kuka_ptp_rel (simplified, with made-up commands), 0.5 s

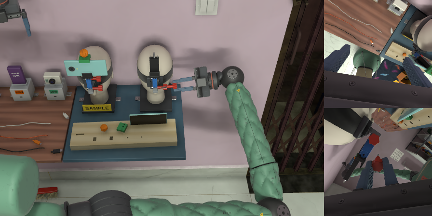R joints -10 65 32 104 -36 80 -112, 586 -582 223, 26 95 -16, -68 5 -73, 20. L joints 122 20 -96 83 -61 98 -116, 771 -43 436, 0 0 -100, 0 -100 0, 110. Torso joints 522. Camera -385 -261 1184, 66 -18 -73, -27 -96 -1

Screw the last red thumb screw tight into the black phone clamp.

R: PTP_REL {A1 6.27, A2 -1.08, A3 -5.46, A4 -4.00, A5 5.71, A6 -1.10, A7 -2.08}
R: GRIP(0.2)
L: PTP_REL {A1 0.04, A2 0.05, A3 0.02, A4 0.12, A5 0.01, A6 -0.02, A7 0.07}
